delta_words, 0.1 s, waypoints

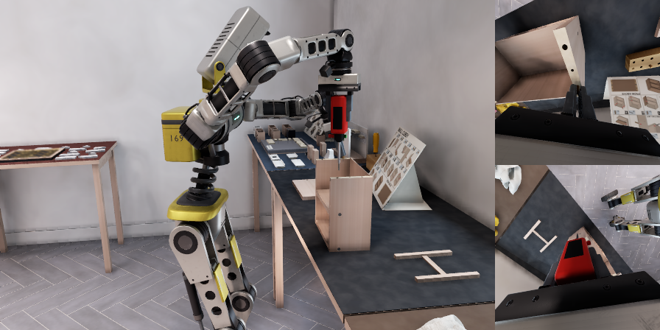R 256 192 1249, 1 100 -1, -91 1 41, 42. L 327 366 1534, 28 95 -13, 41 0 91, 6. Base. Camera 1432, -1 25 97, 100 3 0

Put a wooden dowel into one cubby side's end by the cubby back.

R up 1 near 1 close 10 L right 1 tipleft 1 open 11 B500500500
